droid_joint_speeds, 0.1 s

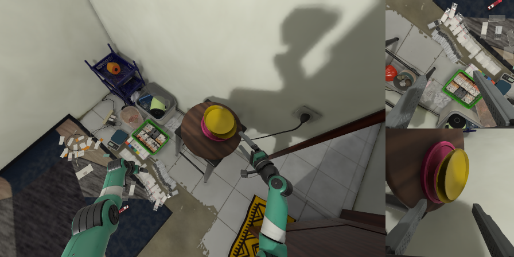R joints 24 -3 97 44 -51 36, 432 -248 865, 83 22 -52, 50 14 86, 78. L joints 15 34 19 0 -53 -15, 352 294 672, 0 0 -100, 0 100 0, 80. Torso joints 320. Base. Camera 256 -5 1530, 36 -3 -93, -8 -100 0

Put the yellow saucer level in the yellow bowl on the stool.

[0.16, -0.11, 0.16, 0.11, -0.11, -0.07, 0.00, 0.00, -0.03, 0.06, 0.00, -0.03, 0.00, 0.00, 0.000, 0.000, 0.000, 0.00]
